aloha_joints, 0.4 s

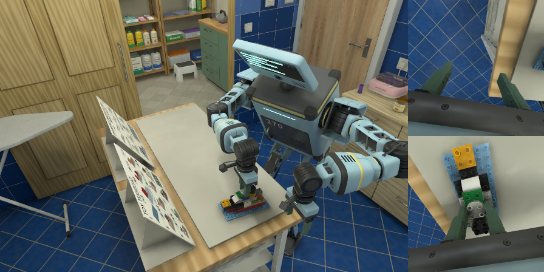R joints 123 -8 -84 58 -90 97 -87, 545 91 944, -1 0 -100, -45 -89 0, 30. L joints 139 52 -108 95 -79 86 15, 542 315 945, 1 -1 -100, -45 -89 0, 80. Torso joints 367. Base. Camera 1185 543 1764, -57 -59 -58, -69 72 -5
[2.430, 0.905, -1.877, 1.661, -1.372, 1.505, 0.255, 0.72, 2.144, -0.137, -1.461, 1.017, -1.571, 1.686, -1.514, 0.28, 0.367, 0.000, 0.000, 0.000]

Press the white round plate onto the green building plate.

[2.429, 0.905, -1.877, 1.660, -1.372, 1.504, 0.254, 0.72, 2.138, -0.141, -1.465, 1.013, -1.574, 1.681, -1.514, 0.00, 0.367, 0.000, 0.000, 0.000]
